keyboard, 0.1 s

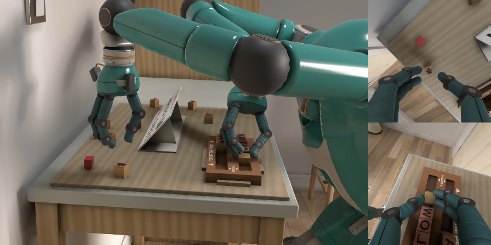R 141 328 947, -6 80 -60, -97 -19 -17, 17, tips 0 -18 146, 12 15 146, -12 17 147. L -120 293 894, 0 100 0, 72 1 69, 31, tips 0 25 146, 12 -23 146, -12 -23 146. Base. Camera 382, 1 28 96, 100 -3 0

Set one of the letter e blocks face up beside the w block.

R> s1 i3 l1 x15
